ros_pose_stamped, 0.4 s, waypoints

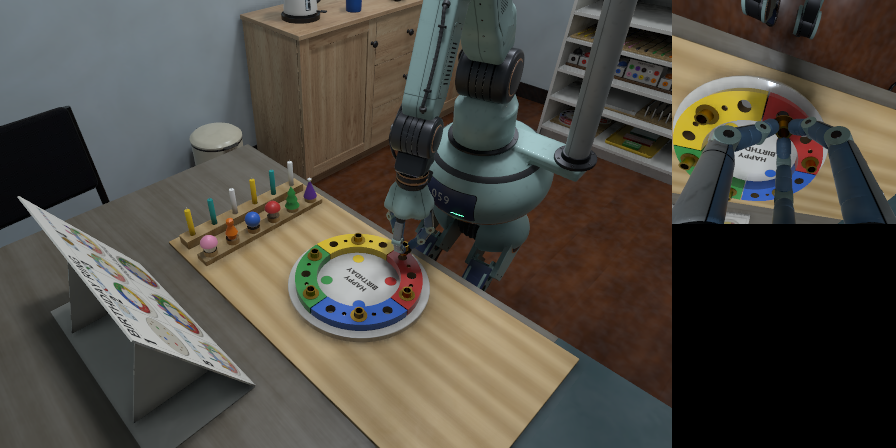R 311 72 83, 0 1 -100, 22 97 1, 14, tips 0 -15 146, 13 7 146, -13 7 146. Base. Camera 934 518 744, -54 -56 -63, -72 69 0
pose: {position: {x: 0.3108, y: 0.0722, z: 0.0834}, orientation: {x: 0.113, y: 0.994, z: 0.004, w: 0.001}}
gripper: {position: 0.0135}
thumb: {thumb_x: 0.0000, thumb_y: -0.0154, thumb_z: 0.1459}
index: {index_x: 0.0126, index_y: 0.0072, index_z: 0.1455}
middle: {middle_x: -0.0127, middle_y: 0.0069, middle_z: 0.1458}
base: {forward: 0.0000, left: 0.0000, turn_left: 0.000}

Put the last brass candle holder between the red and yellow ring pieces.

pose: {position: {x: 0.3100, y: 0.0702, z: 0.0793}, orientation: {x: 0.108, y: 0.994, z: -0.002, w: -0.002}}
gripper: {position: 0.0000}
thumb: {thumb_x: 0.0000, thumb_y: -0.0088, thumb_z: 0.1432}
index: {index_x: 0.0038, index_y: 0.0021, index_z: 0.1411}
middle: {middle_x: -0.0036, middle_y: 0.0018, middle_z: 0.1413}
base: {forward: 0.0001, left: 0.0004, turn_left: 0.000}
